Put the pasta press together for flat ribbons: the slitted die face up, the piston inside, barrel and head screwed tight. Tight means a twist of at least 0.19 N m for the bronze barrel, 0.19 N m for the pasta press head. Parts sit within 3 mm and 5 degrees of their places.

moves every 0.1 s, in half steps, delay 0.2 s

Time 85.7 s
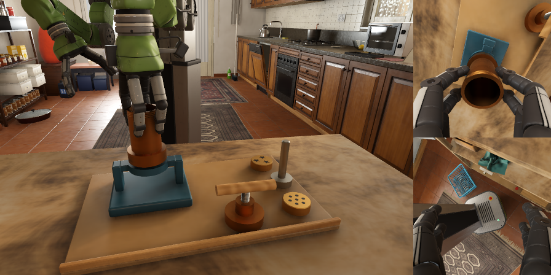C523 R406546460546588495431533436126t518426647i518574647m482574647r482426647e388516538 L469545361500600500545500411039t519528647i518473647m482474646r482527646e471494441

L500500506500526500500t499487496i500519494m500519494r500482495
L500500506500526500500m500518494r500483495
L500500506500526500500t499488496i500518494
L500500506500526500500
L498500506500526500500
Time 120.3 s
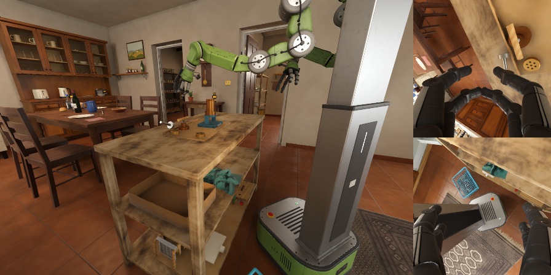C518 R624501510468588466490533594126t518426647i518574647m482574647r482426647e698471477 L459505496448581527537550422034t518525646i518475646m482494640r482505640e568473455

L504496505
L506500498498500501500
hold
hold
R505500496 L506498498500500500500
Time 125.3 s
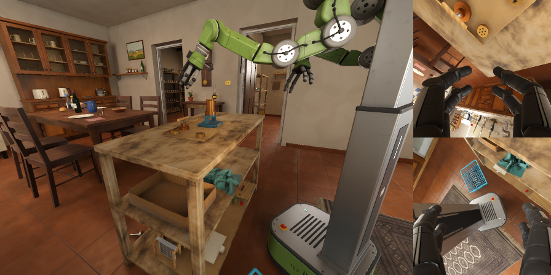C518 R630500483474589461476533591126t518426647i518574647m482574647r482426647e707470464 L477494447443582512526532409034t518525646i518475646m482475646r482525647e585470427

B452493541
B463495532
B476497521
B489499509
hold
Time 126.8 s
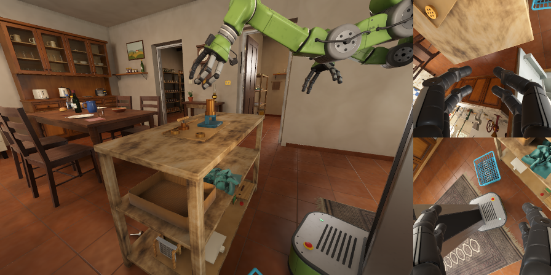C518 R641500457480588458462533586126t518426647i518574647m482574647r482426647e723471449 L495494397442582503541531414034t518525646i518475646m482475646r482525647e607470390

R499484533520508507500e462514516 L530494577492520496500t500513500i500487500m500487500r500513500e478492521
R497480540524510509500 L532494591492526496500t500516500i500483500m500483500r500517500
R493478545527510510500 L532494601492528496500t500517500i500482500m500482500r500518500
R490480547528512511500 L532494603492528496500t500518500i500481500m500481500r500519500
R490480547528512511500 L533498602490530497500t500518500i500481500m500481500r500519500
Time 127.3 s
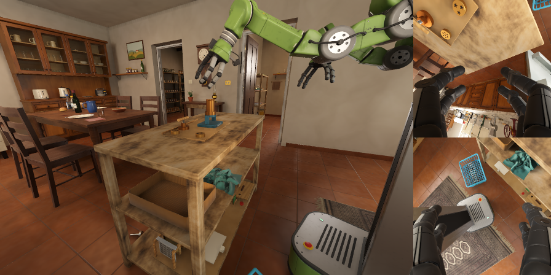C518 R639496467472593474466516593126t518426647i518574647m482574647r482426647e722473449 L500493418445583507525524406063t518540647i518461647m482461647r482539647e608469394

R490480547527510510500 L537498600492530499500t500518500i500481500m500481500r500519500
R490480547527510510500 L544496597493530498500t500513500i500485500m500485500r500515500
R492480546528512511500 L552494594493532498500t500508500
R493480545528512511500 L558494592493532498500
R492480546529510509500 L563494588493532498500
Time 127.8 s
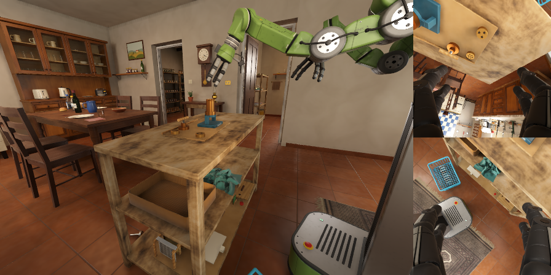C518 R635489482462592502476489596126t518426647i518574647m482574647r482426647e718477451 L510492446450586514499515401116t518566647i518434647m482434647r482566647e608467401

R490480547529510509500 L566496583493532498500
R489478546528512511500 L571496579494532499500
R489480546528512511500 L578496574494532499500
R491480544527510510500 L582494571496534501500
R492480543526510508500 L588496565496532501500
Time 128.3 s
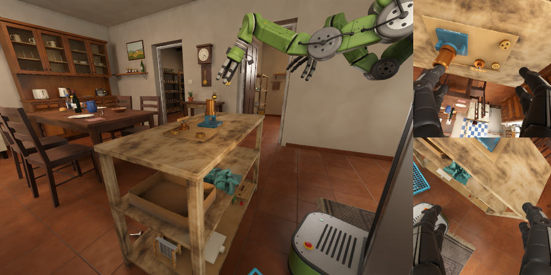C518 R631482497455584530489462592126t518426647i518574647m482574647r482426647e713484454 L527490471457587522469508405120t518568647i518432647m482432647r482568647e612466407

R493484538524510509500 L591496559496532501500
R493488528519508509500 L593494555496532501500
R496492518514506505500 L597496550496530501500
R500496507 L595496544497528502500
R500502497503500500500 L591496539497528502500
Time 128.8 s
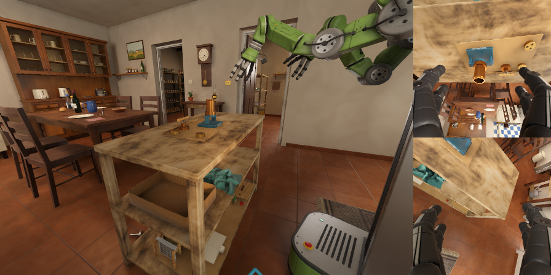C518 R628477509452572550500443582126t518426647i518574647m482574647r482426647e709490455 L551488489463588530442503419120t518568647i518432647m482432647r482568647e619465410

L574496530498522501500
L554500520498516501500
L530502507
hold
hold
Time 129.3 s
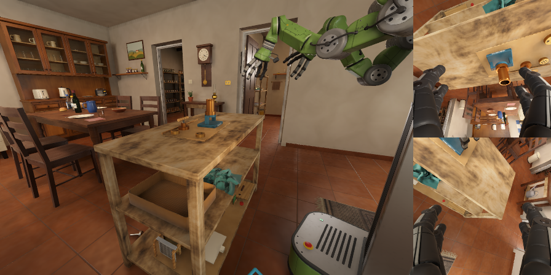C518 R628476510452571551501442581126t518426647i518574647m482574647r482426647e709490456 L570486499467588534427499432120t518568647i518432647m482432647r482568647e624465411

hold
hold
hold
R501502492 L502504493
R500502490 L501506492
hold
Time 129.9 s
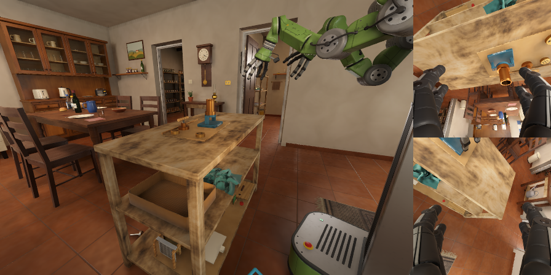C518 R628476510452571551501442581126t518426647i518574647m482574647r482426647e709490456 L570486499467588534427500432120t518568647i518432647m482432647r482568647e625465411

hold
L504502495
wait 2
B501497501
B502494501
B504490501
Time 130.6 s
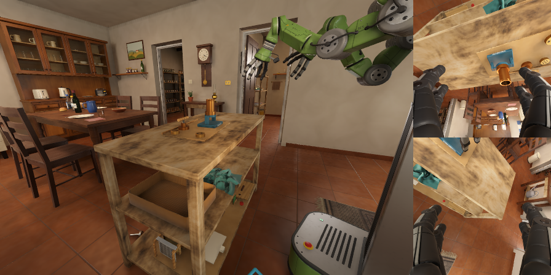C518 R628476509452571551500442581126t518426647i518574647m482574647r482426647e709490456 L570487498468588534427500432120t518568647i518432647m482432647r482568647e625465411

B506487502
R504504499 B507483503
B508480503
B509477503
B511474504
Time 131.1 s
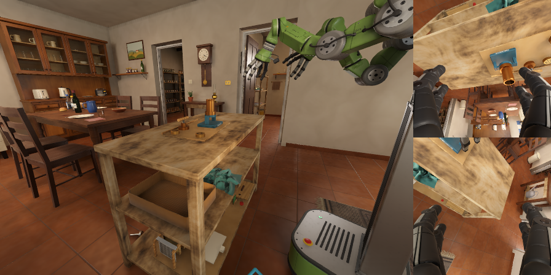C518 R630476515452571551500442581126t518426647i518574647m482574647r482426647e711490462 L572487504467588534427500431120t518568647i518432647m482432647r482568647e627465416

B512471505
B514468505
B515465506
B516462506
B517459506
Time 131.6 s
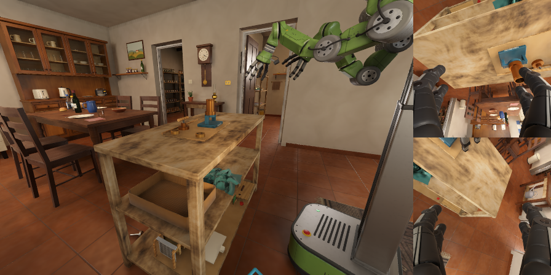C518 R635476530451571550498441581126t518426647i518574647m482574647r482426647e717490477 L577486517467588534429500430120t518568647i518432647m482432647r482568647e634465430

B518456507
B519454508
B521452508
B522449508
B522447508
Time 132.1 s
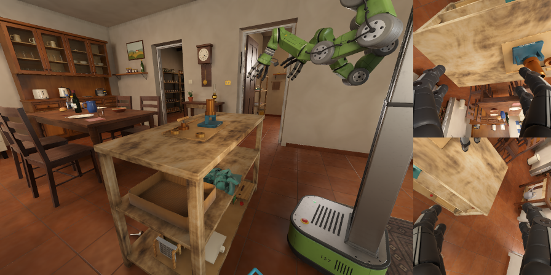C518 R643476554449571549496442581126t518426647i518574647m482574647r482426647e727490506 L586486540466588533431500428120t518568647i518432647m482432647r482568647e646465456

B523445508
B524443509
B525441510
B526440510
B526439510
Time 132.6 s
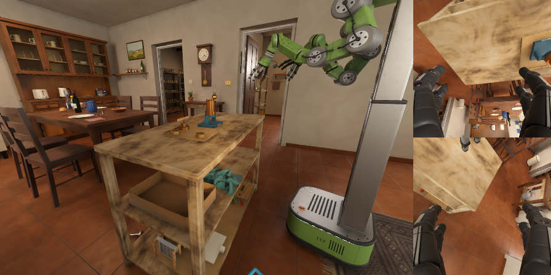C518 R651476580448571547494442581126t518426647i518574647m482574647r482426647e735490531 L594487565465588532433500426120t518568647i518432647m482432647r482568647e655465479

B527437510
B527435510
B528434510
B528434510
B529433511
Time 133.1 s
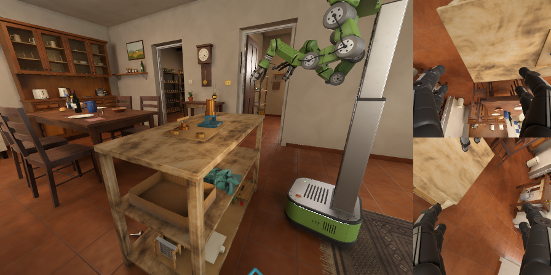C518 R659476613446571545490442581126t518426647i518574647m482574647r482426647e745490567 L603487596464588530436500423120t518568647i518432647m482432647r482568647e667465512

B529433511
B529432511
B529432511
B529432511
B528432510
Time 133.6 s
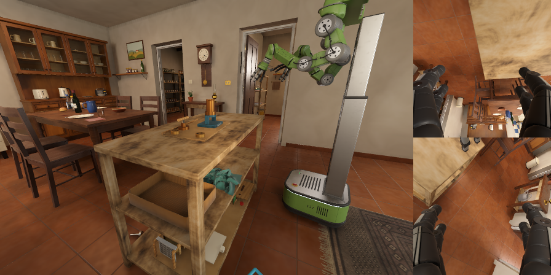C518 R668476653444571542487442580126t518426647i518574647m482574647r482426647e757490614 L612487633462588528440500420120t518568647i518432647m482432647r482568647e681465556

B528432510
B528433511
B529433511
B528435511
B527436511
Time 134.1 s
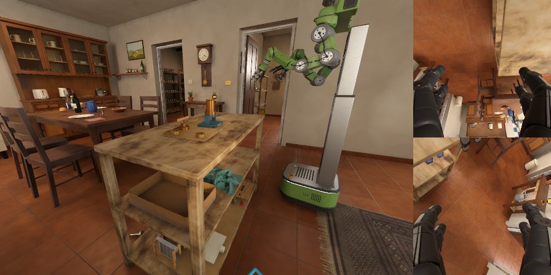C518 R677476686442570540485442580126t518426647i518574647m482574647r482426647e761490646 L622485664460588527442499418120t518568647i518432647m482432647r482568647e689465586

B526438511
B526438510
B526439509
B525440508
B524442508
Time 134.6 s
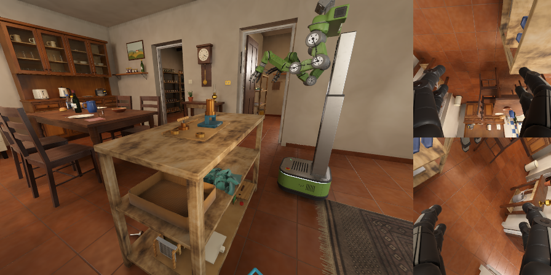C518 R678477722441571538480441579126t518426647i518574647m482574647r482426647e766490692 L625487697460588526446500416120t518568647i518432647m482432647r482568647e697465630

B524444509
B523447509
B522450508
B521452508
B520454508
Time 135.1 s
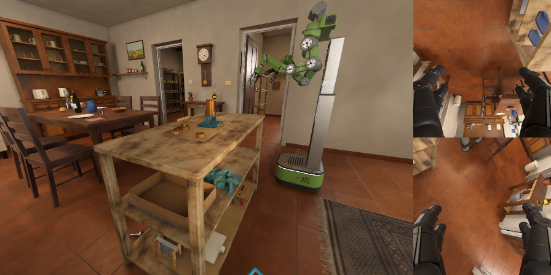C518 R681477750440571536478442578126t518426647i518574647m482574647r482426647e769490718 L629487724459588524449500414120t518568647i518432647m482432647r482568647e701465655

L503498500 B518456507
B517458506
B516461506
B515464506
B514467505
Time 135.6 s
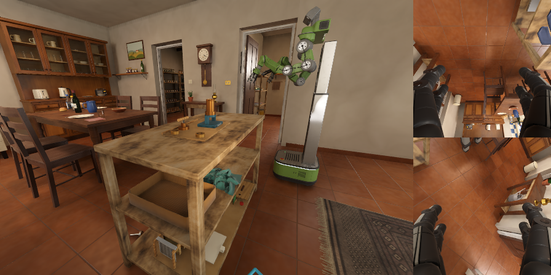C518 R683477774439571534476442578126t518426647i518574647m482574647r482426647e772490745 L631487746459588523451500413120t518568647i518432647m482432647r482568647e706465680

B513470505
B511474504
B510477503
L501498494 B508480503
B507483503
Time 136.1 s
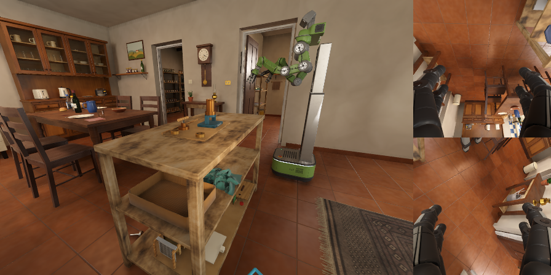C518 R683477790438571533475442577126t518426647i518574647m482574647r482426647e773490764 L632487762458588522453500412120t518568647i518432647m482432647r482568647e708465697

B506487502
B504490502
B502493501
hold
hold
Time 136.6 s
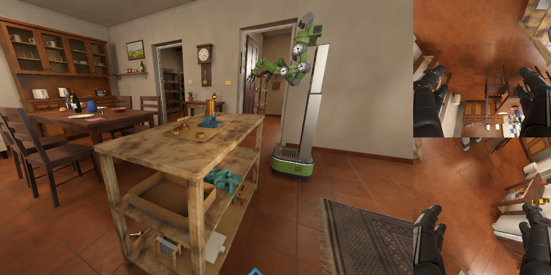C518 R684477798438571533474442577126t518426647i518574647m482574647r482426647e773490774 L632487769458588522453500412120t518568647i518432647m482432647r482568647e709465707

hold
hold
hold
hold
hold
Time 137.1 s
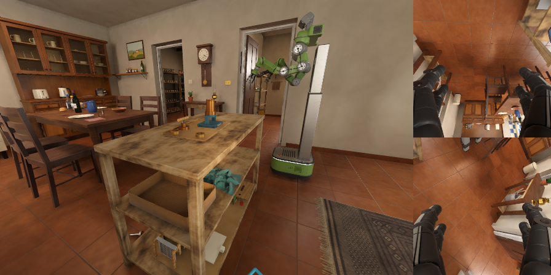C518 R684477797438571533474442577126t518426647i518574647m482574647r482426647e773490774 L632487769458588522453500412120t518568647i518432647m482432647r482568647e709465707

hold
hold
hold
hold
B502500500
B506500500
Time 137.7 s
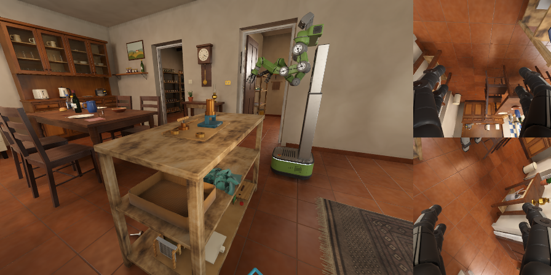C518 R684477798438571533474442577126t518426647i518574647m482574647r482426647e773490774 L633487769458588522453500412120t518568647i518432647m482432647r482568647e709465707

B511500500
B515500500
B519499500
B523499500
B526499500
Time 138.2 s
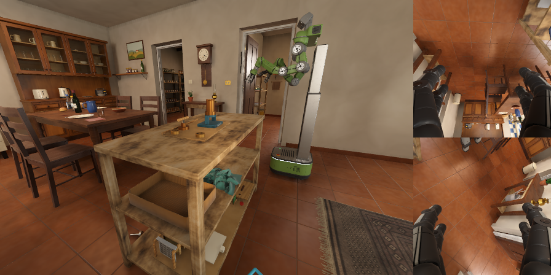C518 R681477799438571533474441577126t518426647i518574647m482574647r482426647e770490776 L629487771458588522453500412120t518568647i518432647m482432647r482568647e705465709

B530500500
B534500500
B537499500
B540499500
B543499500
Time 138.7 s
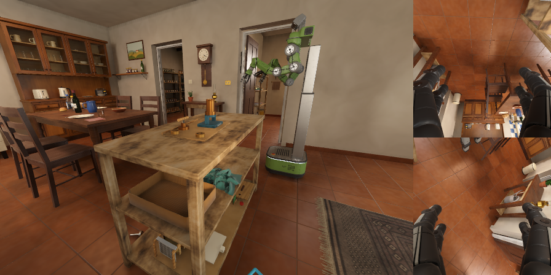C518 R667477807438571533474441577126t518426647i518574647m482574647r482426647e756490784 L616487778458588522453500412120t518568647i518432647m482432647r482568647e692465716

B546499500
B549499500
B552499500
B553499500
B555499500
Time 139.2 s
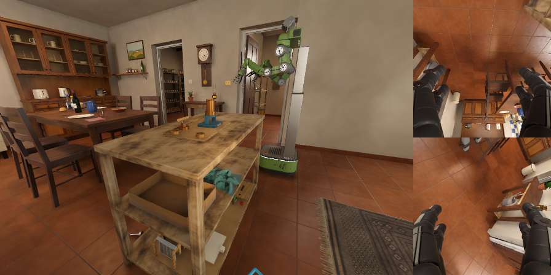C518 R646477819438571533474442577126t518426647i518574647m482574647r482426647e735490796 L595487790458588522453500412120t518568647i518432647m482432647r482568647e671465728

B557498500
B559498500
B560499500
B560499500
B561499500
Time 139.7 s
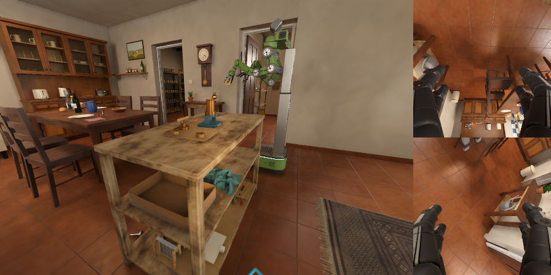C518 R616477836438571533474442577126t518426647i518574647m482574647r482426647e703490814 L565487807458588522453500412120t518568647i518432647m482432647r482568647e639465747

B561498500
B562498500
B562499500
B561499500
B560499500
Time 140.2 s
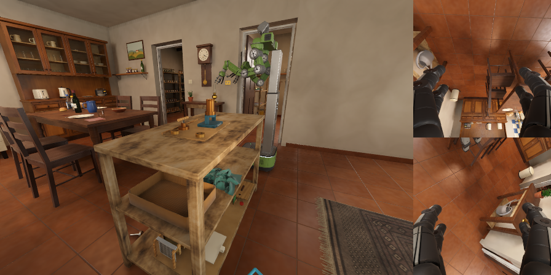C518 R587477853438571533474442577126t518426647i518574647m482574647r482426647e673490831 L535487824458588522453500412120t518568647i518432647m482432647r482568647e609465764

B559498500
B558499500
B557499500
B555499500
B552498500
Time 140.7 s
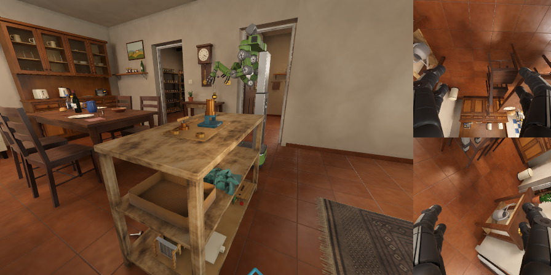C518 R558477869438571533474442577126t518426647i518574647m482574647r482426647e645490847 L507487840458588522453500412120t518568647i518432647m482432647r482568647e581465779

B550499500
B547499500
B544499500
B542499500
B539499500
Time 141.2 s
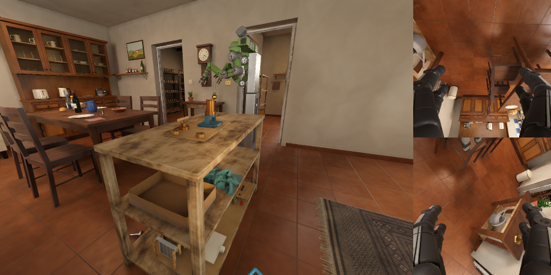C518 R536477881438571533474442577126t518426647i518574647m482574647r482426647e626490858 L485487853458588522453500412120t518568647i518432647m482432647r482568647e562465790

B535499500
B532499500
B528500500
B524500500
B520499500
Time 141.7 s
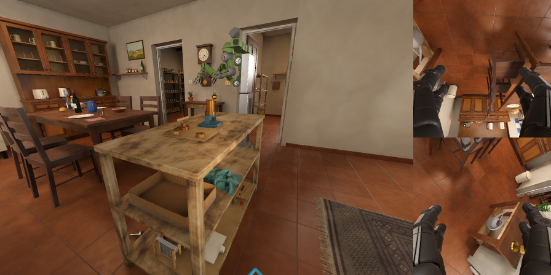C518 R518477892438571533474442577126t518426647i518574647m482574647r482426647e608490868 L467487863458588522453500412120t518568647i518432647m482432647r482568647e544465801

B516499500
B512500500
B509500500
hold
B502500502
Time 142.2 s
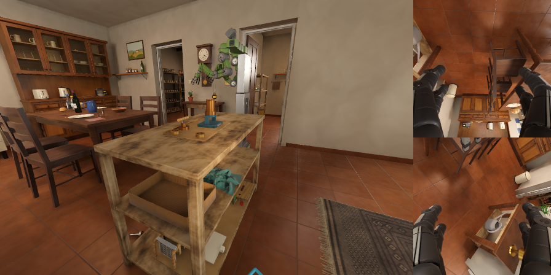C518 R509477897438571533474442577126t518426647i518574647m482574647r482426647e599490873 L458487868458588522453500412120t518568647i518432647m482432647r482568647e535465806

B504499506
B508497513
B513496520
B517495527
B521494534
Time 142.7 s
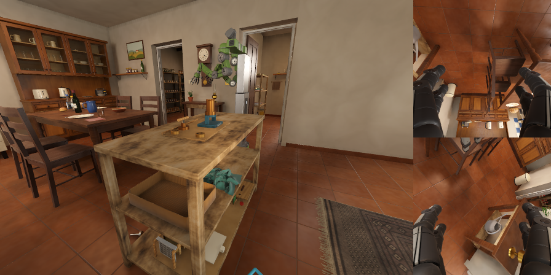C518 R506476896437571532473441576126t518426647i518574647m482574647r482426647e596490875 L456487866457588521455500411120t518568647i518432647m482432647r482568647e533465806

B525494540
B529493546
B532492551
B535491556
B538491561
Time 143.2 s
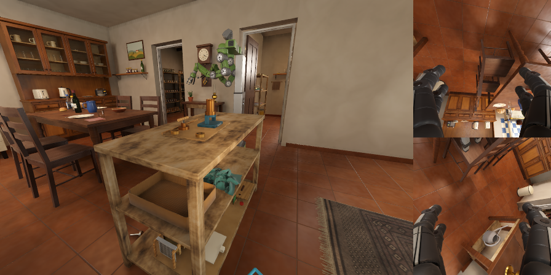C518 R487477892433571523462442572126t518426647i518574647m482574647r482426647e579490883 L441487856455588515468500405120t518568647i518432647m482432647r482568647e526465806

B541490566
B543489570
B545489573
B548489576
B550489580
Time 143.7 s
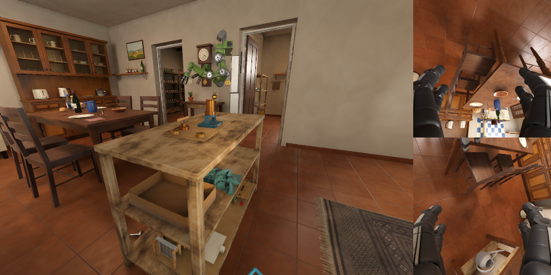C518 R455477878430571506446442561126t518426647i518574647m482574647r482426647e547490891 L420487832453588504491500400120t518568647i518432647m482432647r482568647e514465804

B550489581
B551488582
B552488583
B553488583
B552488583
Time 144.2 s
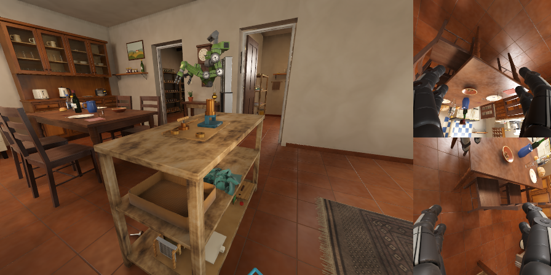C518 R422477850431571485430442542126t518426647i518574647m482574647r482426647e506490890 L402487795454588490521500402120t518568647i518432647m482432647r482568647e500465797

B551488582
B551489581
B550489580
B548489577
B546489575
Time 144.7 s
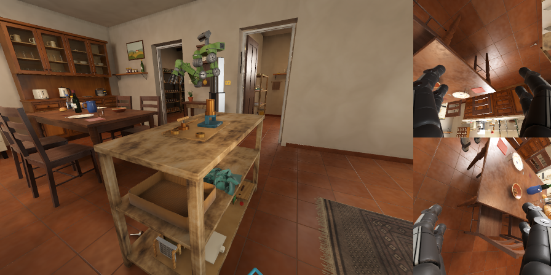C518 R396477808441571462420442516126t518426647i518574647m482574647r482426647e458490871 L396487749460588474553500416120t518568647i518432647m482432647r482568647e487465783

B544489571
B542490567
B539491563
B536491558
B533491552
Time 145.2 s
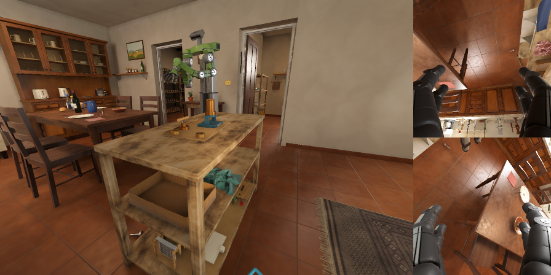C518 R387477769453571448419442493126t518426647i518574647m482574647r482426647e430490848 L403487713469588465574500433120t518568647i518432647m482432647r482568647e482465771

B530492547
B525494541
B521494535
B518495529
B514496522
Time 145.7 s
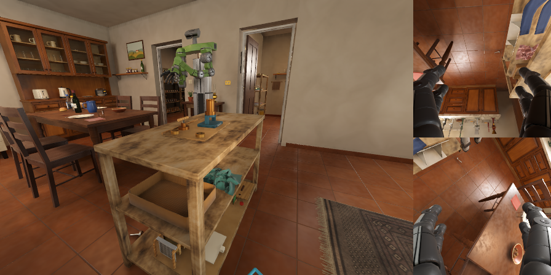C518 R387477744463571440421442480126t518426647i518574647m482574647r482426647e418490833 L412487691475588460585500447120t518568647i518432647m482432647r482568647e480465764

B509497515
B505498509
hold
hold
hold
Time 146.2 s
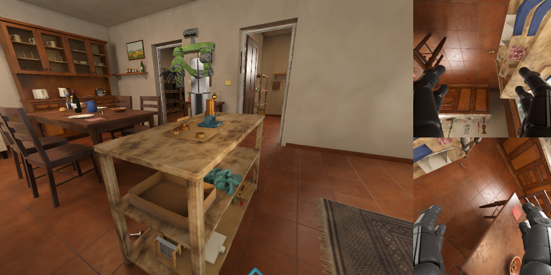C518 R389477734467571438423442474126t518426647i518574647m482574647r482426647e412490824 L418487683478588458589500453120t518568647i518432647m482432647r482568647e480465760

hold
hold
hold
B501500500
B505500500
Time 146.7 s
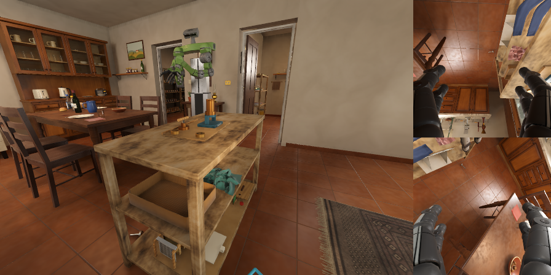C518 R389477734467571438423442474126t518426647i518574647m482574647r482426647e412490824 L418487683478588458589500453120t518568647i518432647m482432647r482568647e479465760

B509500500
B513500500
B516500500
B520499500
B524499500
